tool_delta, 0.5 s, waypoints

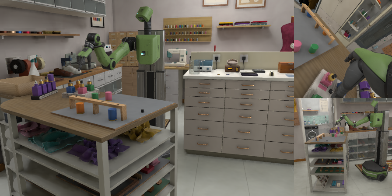R -408 189 1621, -14 99 1, -35 -4 -94, 72, tips 15 -12 123, 15 106 124, 6 44 74, -10 40 66. Base. Camera 1260, 0 24 97, 100 2 0

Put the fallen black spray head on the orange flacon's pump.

R502502502500500500501t500500500i500500500m500500500r500499500 B500500471
